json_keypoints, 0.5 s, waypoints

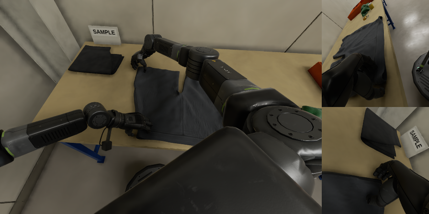R 674 -273 16, -3 -2 -100, 87 50 -4, 55, tips 15 12 124, 21 81 125, 4 82 125, -12 83 122, -28 85 109. L 300 -83 17, -2 -7 -100, 30 95 -7, 56, tips 15 -11 124, 21 -82 125, 4 -82 125, -12 -83 121, -27 -85 109. Base. Head -32 56. Camera 67 -38 582, 45 -30 -84, -53 -85 2
{"right": {"points": [678.4, -271.1, 135.7, 641.9, -292.2, 17.3, 706.9, -254.7, 14.4], "thumb": [14.8, 11.7, 124.0], "index": [20.9, 81.3, 125.4], "middle": [4.1, 82.3, 125.2], "ring": [-12.4, 83.5, 121.9], "little": [-27.6, 84.7, 109.0]}, "left": {"points": [302.9, -75.0, 136.5, 311.8, -47.0, 14.2, 289.0, -119.1, 19.5], "thumb": [15.0, -11.3, 124.2], "index": [21.2, -81.9, 125.5], "middle": [3.8, -82.3, 125.1], "ring": [-12.1, -82.6, 121.3], "little": [-27.3, -84.5, 109.3]}, "base": [0.0, 0.0, 0.000], "head": [-0.557, 0.975]}

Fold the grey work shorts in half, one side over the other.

{"right": {"points": [678.7, -270.3, 131.4, 645.5, -289.4, 13.2, 701.8, -256.9, 10.0], "thumb": [14.8, 16.6, 124.0], "index": [20.8, 76.1, 125.2], "middle": [4.0, 77.1, 125.0], "ring": [-12.4, 78.5, 121.9], "little": [-27.6, 78.7, 109.0]}, "left": {"points": [303.9, -74.9, 133.6, 309.4, -56.3, 11.8, 292.5, -109.9, 15.9], "thumb": [15.3, -15.9, 124.2], "index": [21.2, -76.8, 125.5], "middle": [3.8, -77.3, 125.1], "ring": [-12.1, -77.6, 121.3], "little": [-27.3, -80.6, 109.3]}, "base": [0.1, 0.1, 0.001]}
